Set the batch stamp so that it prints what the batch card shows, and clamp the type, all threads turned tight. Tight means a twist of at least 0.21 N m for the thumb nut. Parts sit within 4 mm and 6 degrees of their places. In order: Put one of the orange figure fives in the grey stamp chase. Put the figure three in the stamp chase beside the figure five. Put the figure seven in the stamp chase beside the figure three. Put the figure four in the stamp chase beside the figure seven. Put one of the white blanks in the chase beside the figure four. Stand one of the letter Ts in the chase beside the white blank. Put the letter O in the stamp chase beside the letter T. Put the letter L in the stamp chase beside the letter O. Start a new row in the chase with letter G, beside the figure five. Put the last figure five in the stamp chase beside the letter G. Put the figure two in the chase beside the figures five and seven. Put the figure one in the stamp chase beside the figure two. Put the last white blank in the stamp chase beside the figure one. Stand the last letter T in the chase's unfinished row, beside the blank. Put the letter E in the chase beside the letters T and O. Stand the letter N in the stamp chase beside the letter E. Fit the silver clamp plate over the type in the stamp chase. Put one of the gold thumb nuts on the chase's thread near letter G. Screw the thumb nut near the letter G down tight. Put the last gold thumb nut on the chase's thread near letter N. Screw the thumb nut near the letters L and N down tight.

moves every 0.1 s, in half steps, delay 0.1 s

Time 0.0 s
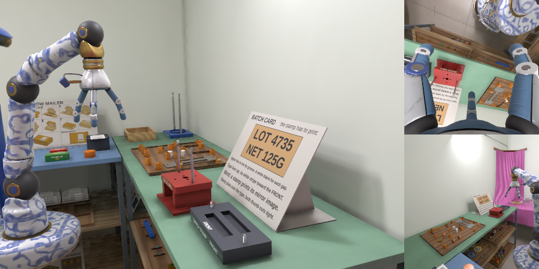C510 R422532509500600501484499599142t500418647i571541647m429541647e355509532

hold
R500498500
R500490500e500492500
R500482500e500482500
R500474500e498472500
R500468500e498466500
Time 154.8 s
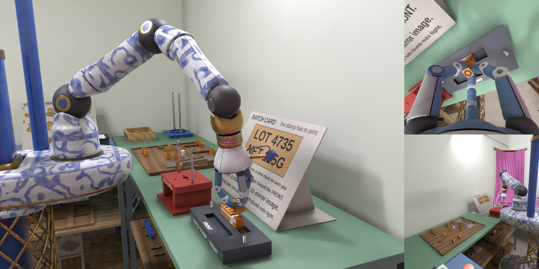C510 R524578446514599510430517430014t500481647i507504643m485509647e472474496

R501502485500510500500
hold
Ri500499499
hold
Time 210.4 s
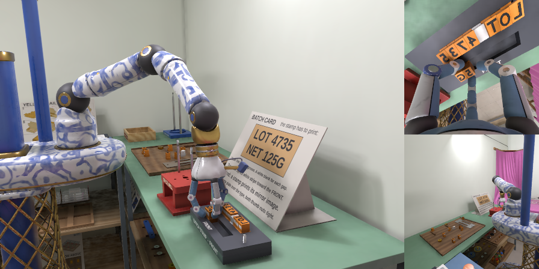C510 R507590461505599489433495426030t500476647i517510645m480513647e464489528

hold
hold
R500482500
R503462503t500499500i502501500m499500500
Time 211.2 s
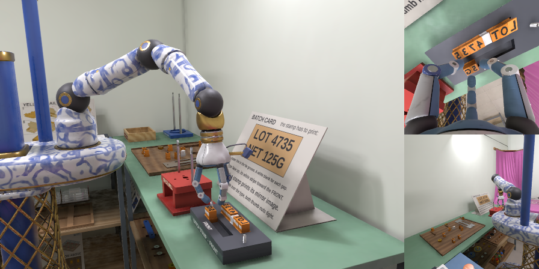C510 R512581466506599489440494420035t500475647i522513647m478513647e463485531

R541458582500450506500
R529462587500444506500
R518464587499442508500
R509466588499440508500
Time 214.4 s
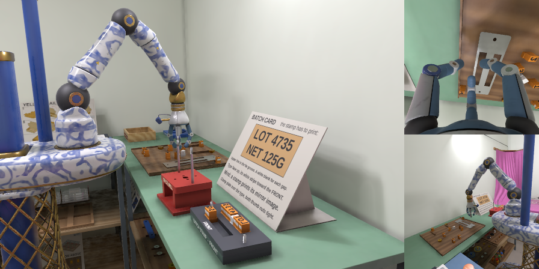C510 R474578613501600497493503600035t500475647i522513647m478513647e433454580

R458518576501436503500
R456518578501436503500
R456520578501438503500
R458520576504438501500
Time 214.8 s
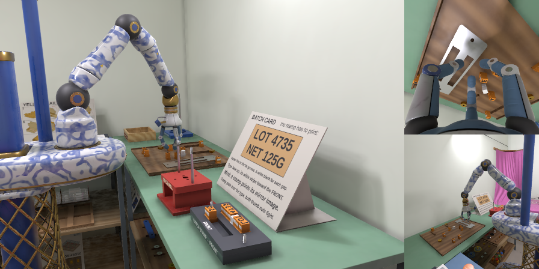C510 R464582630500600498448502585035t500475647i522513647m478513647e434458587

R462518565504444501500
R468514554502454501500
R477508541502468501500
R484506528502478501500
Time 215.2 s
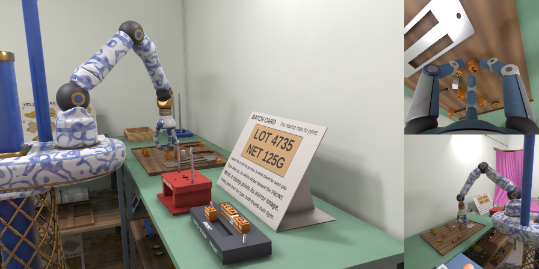C510 R458585641500600499423501564035t500475647i522513647m478513647e435462591

R493502513
hold
R500500500
R500500500500500500500
R500502500
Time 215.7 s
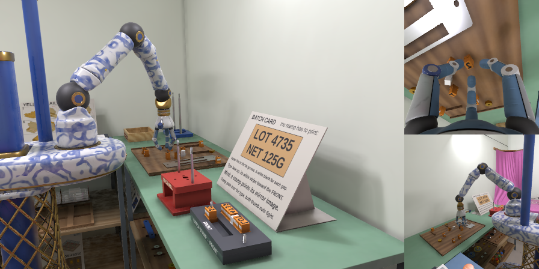C510 R457586644500600500419500558035t500475647i522513647m478513647e435463593

R499516502
R499532504502502501500
R499538502
R500534500
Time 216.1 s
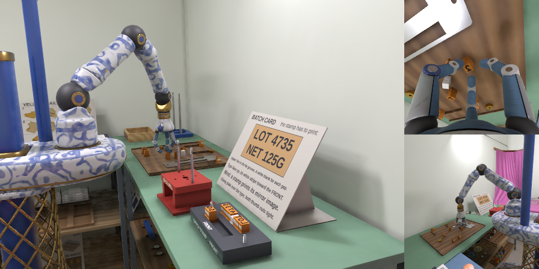C510 R456592644499600500419499559035t500475647i522513647m478513647e437467596

R500518500
hold
hold
Rt500503500i497498500m503498500
Rt500509500i492495500m508496500
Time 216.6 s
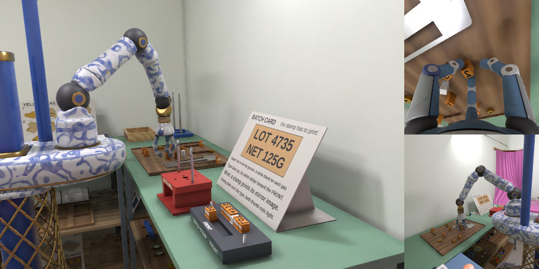C510 R456594644500600500419500559034t500475647i522513647m478512647e438468597

Rt500512500i489494500m511494500
Rt500512500i489494500m511494500
Rt500502498i497498498m504497497
Rt500504496i496498496m507493494
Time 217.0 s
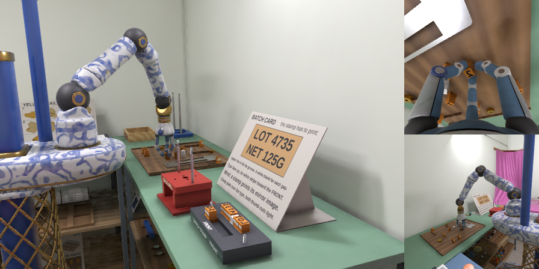C510 R456594644500600500419500559017t500483648i511507647m485512649e438468596

Rt500506494i495497494m510490491
Rm508491494
Rt500510496i495497498m508490495
Ri497498499m507490496
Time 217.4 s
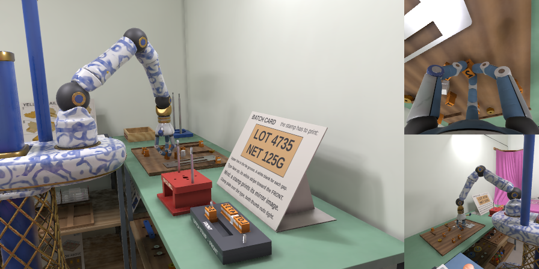C510 R456594644500600500419500559014t500482646i508505642m487511645e438468597

Rm507489496
Rt500508497i499499500m506489496
Rt500507498i501500501m504490497
hold
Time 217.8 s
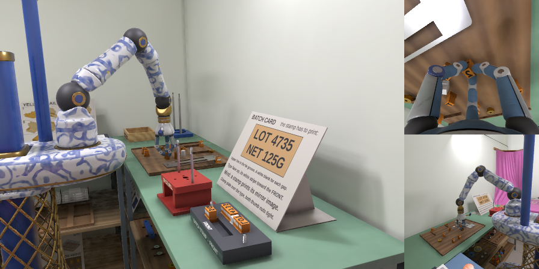C510 R456594644500600500419500559015t500482647i508505643m486510646e438468597

R501500498t500508497
Ri499499499
hold
hold
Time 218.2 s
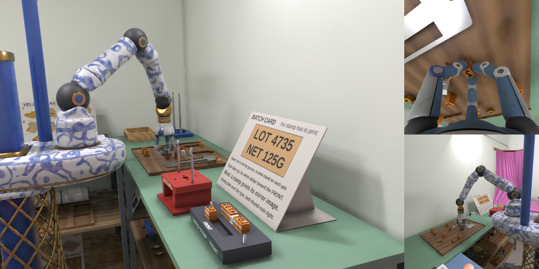C510 R457594644500600500419500559015t500482647i508505643m485510647e438468596

R500480500t500509496i499499499m506490495
R500460500i499500499m506489495
R499450497500502500500
R501450492498506499500m507489495
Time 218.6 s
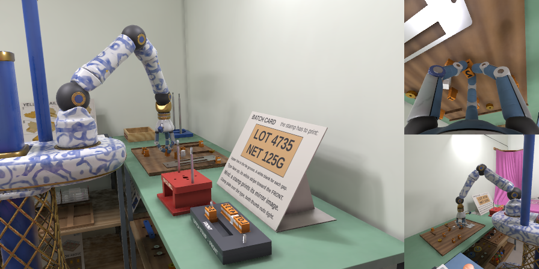C510 R456587644500600501419500559015t500482647i508505643m484510647e436464594

R507462475498518499500i499499500
R513476456500534500500m508489495e483472477
R521484435501548498500t500509496i498499499
R525486422501558498500t500510496i498498499m509488494
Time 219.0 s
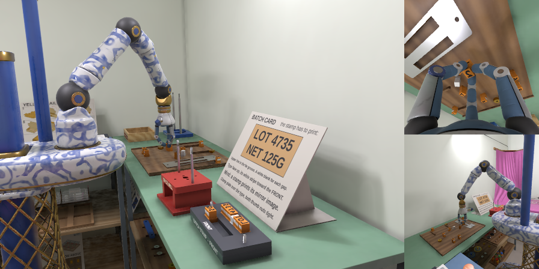C510 R458581637501600500431500573015t500482647i508504643m484510647e433459590

R529484417501564498500
R532484416500564500500i498499499
R531484418500564500500
R534486416503564499500
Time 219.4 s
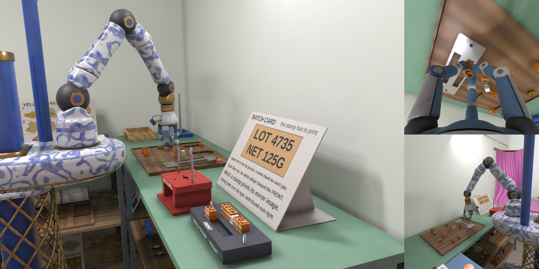C510 R465578619502600501472500596014t500482647i507504643m484510647e430453582

R536486417503562499500
R538484418501562498500
R539484420501564498500
R541484421503564499500
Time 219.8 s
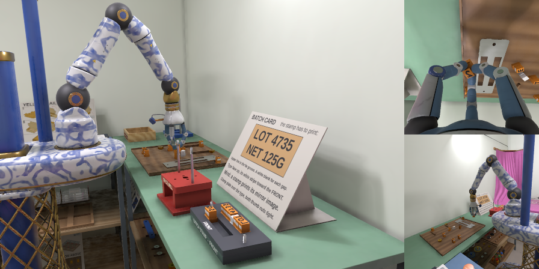C510 R473575601504600502520498598014t500482647i507504643m484510647e428449574

R541486419502562501500
R543486420502562501500
R544484422503562499500
R544484422503562499500
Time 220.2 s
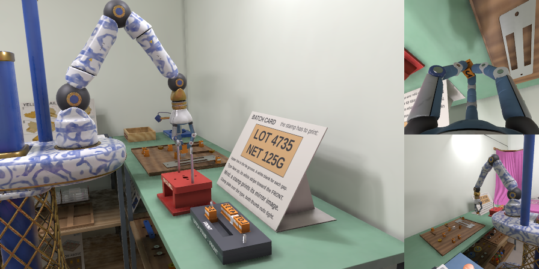C510 R482572584504600502563496578014t500482647i507504643m484510647e429447568

R544484422503564499500
R547486421503564499500t500510495i499499499m509487494
R547484421503562499500
R547484421503562499500
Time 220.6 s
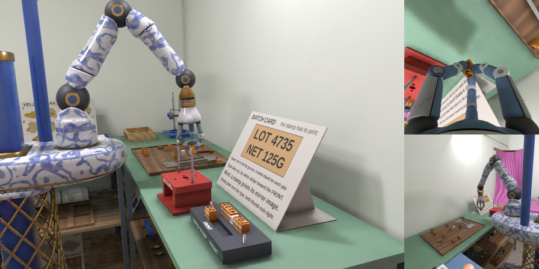C510 R492568567506600502592494540014t500482647i507504643m484509647e431447563

R546486423505562498500
R546486423505562498500
R544484422504562499500
R543484422504562499500
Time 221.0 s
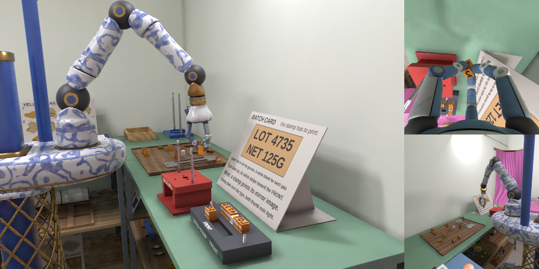C510 R504564548507600503599493487014t500482647i507504643m484509647e437450558

R541486419504564499500i500499500
R539488418504564499500
R536490417505562498500
R532494416505564498500
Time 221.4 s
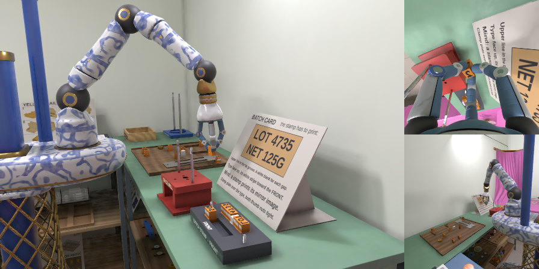C510 R511562533508600503585494448014t500482647i507504643m484509647e442454555

R527500416505564498500e534530482
R526508416506564500500
R518516413506562500500
R512522411507562498500
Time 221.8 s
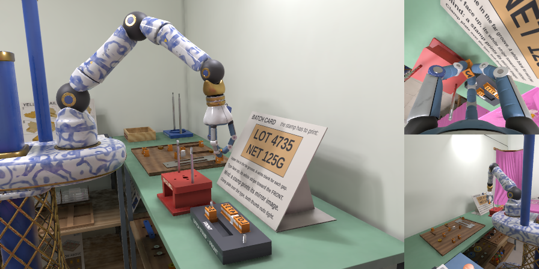C510 R518563512510599504546499411014t500482646i507504643m484509647e451463548

R506522411505562498500
R502524411505562498500
R495524411507560498500
R490524409507560498500
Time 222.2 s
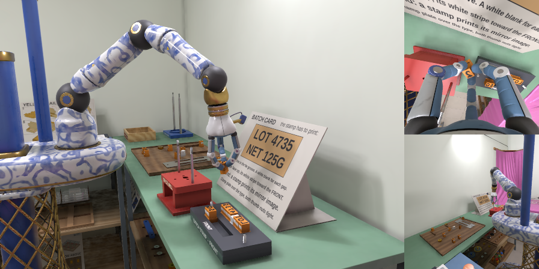C510 R518568495512599504506503400014t500482646i507504643m484509647e455469542

R483524409506560500500
R477524409506558500500
R473524410507556498500
R470524411507554498500
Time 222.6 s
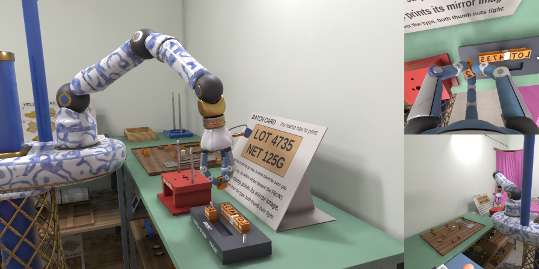C510 R515573475513599504463509408014t500482646i507504643m484509647e459477531

R470522422506550500500
R474520436506542500500
R481514453503528499500
R487508470502518501500
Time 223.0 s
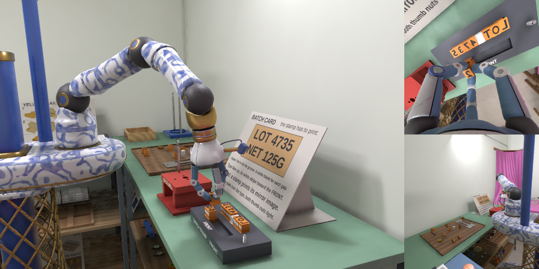C510 R509578459514599505434513426014t500482646i507504643m484509647e459484520

R495502485500510500500
hold
hold
R499500502
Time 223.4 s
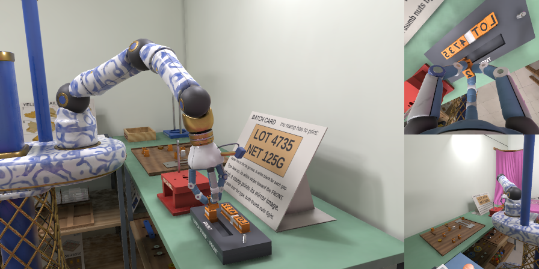C510 R508579456515599504429514431014t500482646i507504643m484509647e459486517

R500502500500498500500
R504506499501492503500
R506510500500486506500
R506518500500486506500
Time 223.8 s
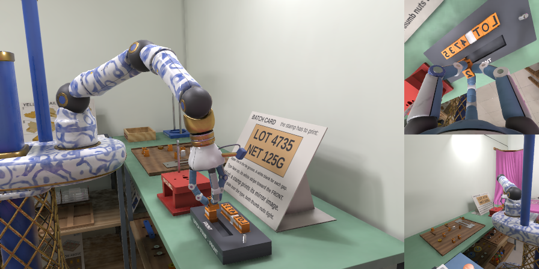C510 R508580456513599505432513428014t500482646i507504643m484509647e459487517

R504522499501488504500
R501526498m511488493
R500526500
R501520503
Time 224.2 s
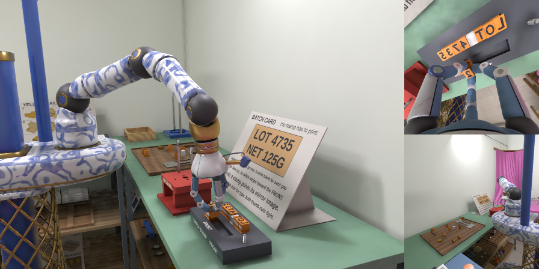C510 R509585456510599506437511423014t500482646i507504643m484509647e460492515

R499514502
R497508501
R496504501499500502500
R499502502497500508500
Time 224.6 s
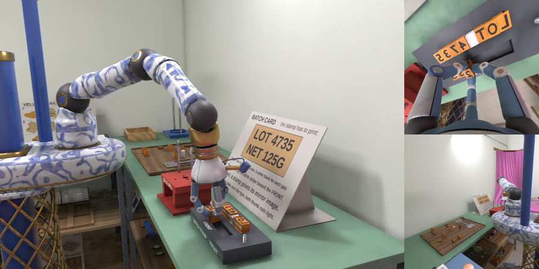C510 R508588456510599506437511423014t500482646i507504643m484509647e460493514

R503506503496500511500
R503510503496500511500
R504508501497500509500i501500500
R501508503
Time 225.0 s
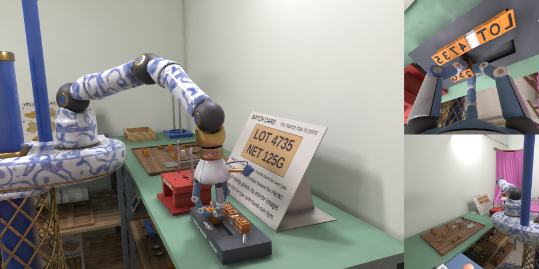C510 R509589457502600503436504423014t500482646i507504643m484509647e462496516

hold
R500502500t500509496i496498498
hold
Ri498500499
hold
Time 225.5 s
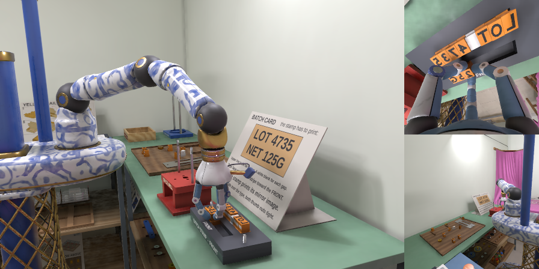C510 R509590457501600503436503423014t500482646i507504642m484509647e463498516

Rt500507497i499500500m508491495
Rt500502499i500499500m503497499
Rt500499500i500499500m499500500
Rt500499500i501500500m499500500
Rt500498500i502501500m498501500
Rt500498500i503502500m498501500
Rt500495500i507504501m495502500
Rt500495500i509506502m497501499
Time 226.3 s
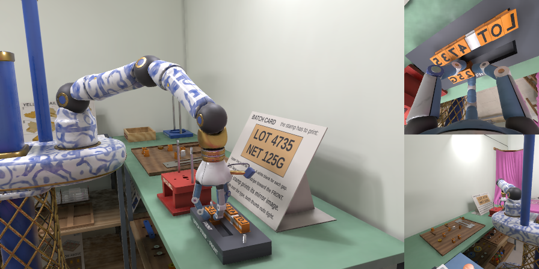C510 R509590457501600503436503423019t500479647i509505643m482511647e463498516

Rt500497500i509505503
Ri506504503
Ri504503502
hold
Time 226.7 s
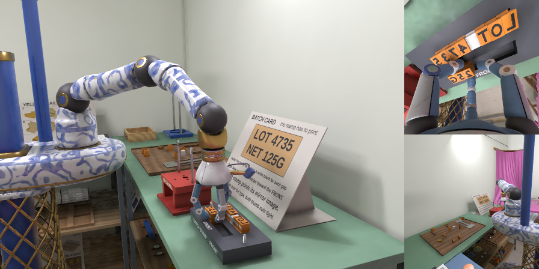C510 R509590457501600503436503423032t500475647i519511646m479512647e463498516

hold
R499482502
R501464504500498500500t500499500i502501500
R500448519500492500500
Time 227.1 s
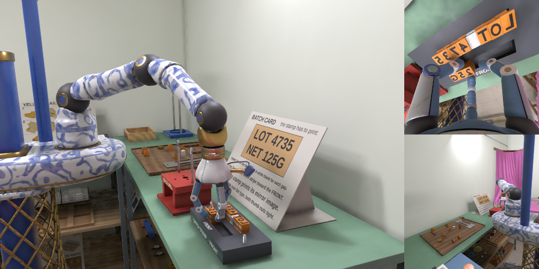C510 R509588457501600503436503423033t500475647i520512646m479512646e463497516

R499440538500486500500
R501430558501478498500e495436556
R502422573501472496500e488426564
R502418579501470498500
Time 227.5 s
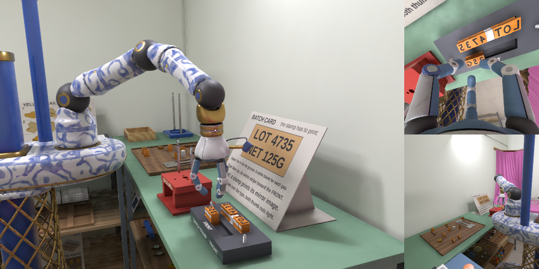C510 R509574467503600503447504416035t500474647i522513647m479512646e461486524

R499418580501468498500
R501420581501468498500
R501422581501468498500
R501430587501466498500
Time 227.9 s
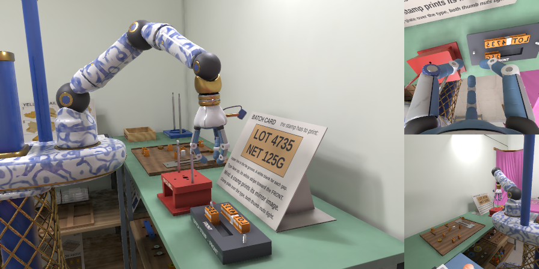C510 R509554486505600503471505404035t500474647i522513647m479512646e453466540

R501446594501464498500
R503476599501462498500
R503502601501462496500
R502518592499464496500
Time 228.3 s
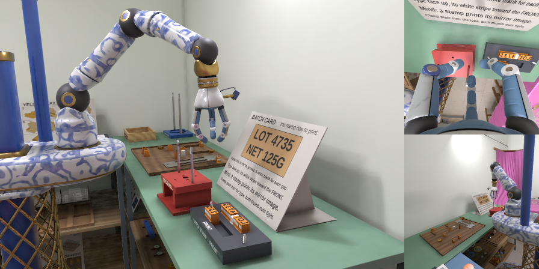C510 R510548507507600505498505400035t500474647i522513647m479512646e445457550

R500524578499470496500
R500524559501478498500
R501518540500484500500
R501508522
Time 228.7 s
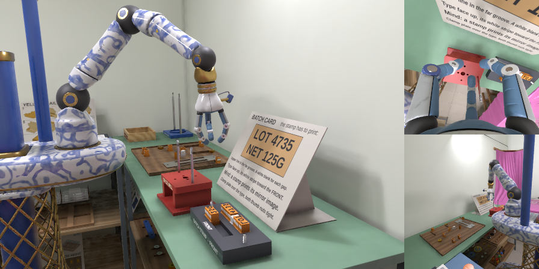C510 R510553520508600505515504401035t500474647i522513647m479512646e443454555

hold
hold
hold
B500502500
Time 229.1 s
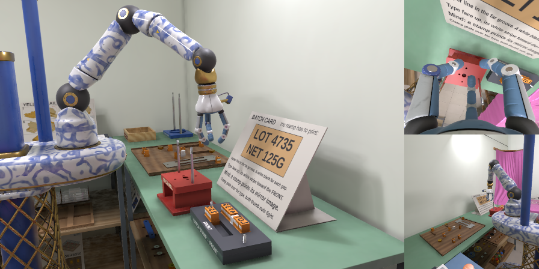C510 R510553522508600505517504402035t500474647i522513647m479512646e442454556

B500511500
B500522500
B500533500
B500541500
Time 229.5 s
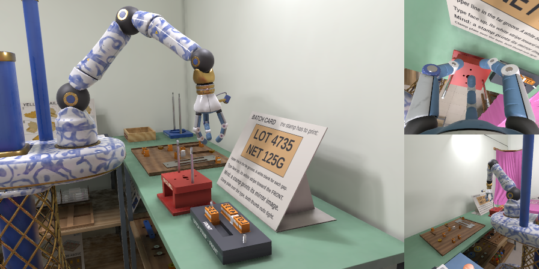C510 R507553530508600506517504402035t500474647i522513647m479512646e440454564

B501546499
B501547499
B500546500
B500541500
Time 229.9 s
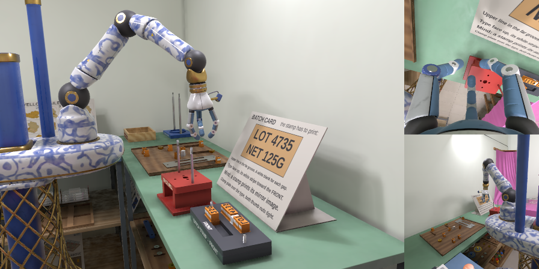C510 R501553549508600505517504402035t500474647i522513647m479512646e433454583

B500533500
B500523500
B500511500
hold
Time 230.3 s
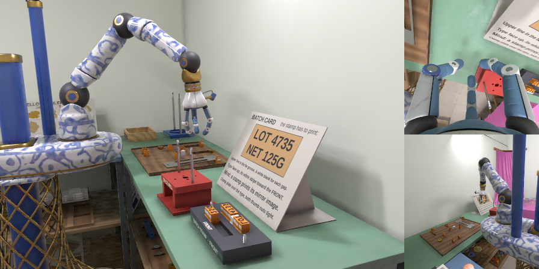C510 R497553558508600505517504401035t500474647i522513647m479512646e430454592

hold
R500504519500496500500
R499508544500492500500
R502514573499488497500
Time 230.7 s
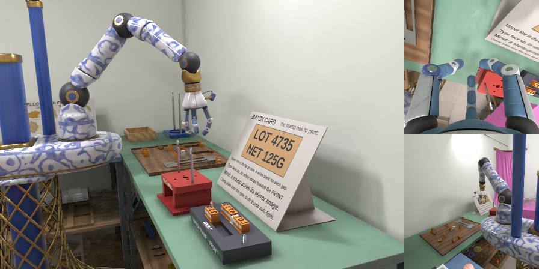C510 R497554561508600506519504402035t500474647i522513647m479512646e430454593

R502520598499484497500
R502522615499482497500
R502524620499482497500
R501526623499480496500
